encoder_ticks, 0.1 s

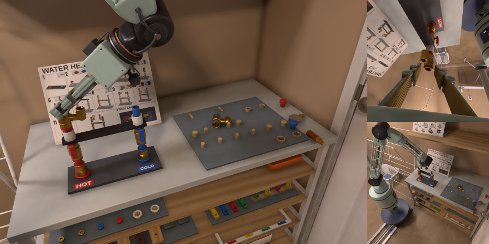R joints 16 26 114 40 78 -146, 578 61 275, -25 73 -63, -95 -30 3, 48. Torso joints 11. Base. Camera 137 -496 623, 75 35 -55, 40 -92 -4
2235,2345,3349,2504,2941,390,48,11,0,0,2048

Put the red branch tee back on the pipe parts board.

2236,2345,3349,2504,2941,390,20,11,0,0,2048
